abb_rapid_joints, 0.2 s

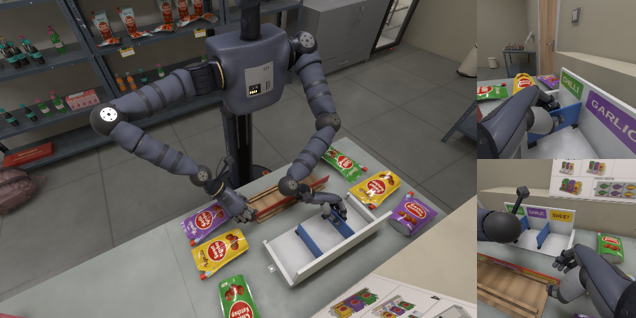R joints 108 72 -147 121 13 -11 117, 448 -226 924, -2 58 -82, 100 3 -1, 35, tips 15 22 124, 21 72 126, 4 72 125, -13 72 122, -28 74 109. L joints 57 -4 -86 61 -2 -107 159, 637 27 898, 71 11 -69, -7 -97 -23, 0, tips 17 -41 124, 22 -55 125, 3 -51 125, -12 -48 121, -27 -51 110. Torso joints 743. Base. Camera 817 -421 1658, -61 27 -75, 45 89 -5
T_ROB_R: MoveAbsJ [108.0,72.4,-146.5,121.2,12.5,-11.0,117.4], vmax, fine, tool0;
T_ROB_R: g_MoveTo 34.7;
T_ROB_R: Set_thumb [15.0,22.0,124.1];
T_ROB_R: Set_index [20.9,71.5,125.5];
T_ROB_R: Set_middle [4.4,71.9,125.0];
T_ROB_R: Set_ring [-12.9,72.2,121.6];
T_ROB_R: Set_little [-27.6,73.8,108.9];
T_ROB_L: MoveAbsJ [56.8,-4.4,-85.9,60.7,-2.5,-107.2,159.0], vmax, fine, tool0;
T_ROB_L: g_MoveTo 0.0;
T_ROB_L: Set_thumb [16.7,-41.3,123.7];
T_ROB_L: Set_index [21.7,-55.3,125.2];
T_ROB_L: Set_middle [3.4,-51.5,124.7];
T_ROB_L: Set_ring [-12.3,-47.9,121.0];
T_ROB_L: Set_little [-27.2,-50.9,109.6];
Set_torso [743.4];
Set_base [0.0,0.0,0.0];

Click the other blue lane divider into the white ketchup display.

T_ROB_R: g_MoveTo 34.6;
T_ROB_R: Set_thumb [15.0,22.1,124.1];
T_ROB_R: Set_index [20.8,71.7,125.2];
T_ROB_R: Set_ring [-12.8,72.5,122.1];
T_ROB_R: Set_little [-27.5,73.9,108.8];
T_ROB_L: MoveAbsJ [56.7,-4.3,-85.9,60.8,-2.7,-107.1,159.3], vmax, fine, tool0;
T_ROB_L: Set_thumb [12.9,-71.3,107.7];
T_ROB_L: Set_index [19.0,-33.0,113.5];
T_ROB_L: Set_middle [4.9,-43.7,120.8];
T_ROB_L: Set_ring [-11.3,-43.2,118.6];
T_ROB_L: Set_little [-28.0,-51.7,109.5];
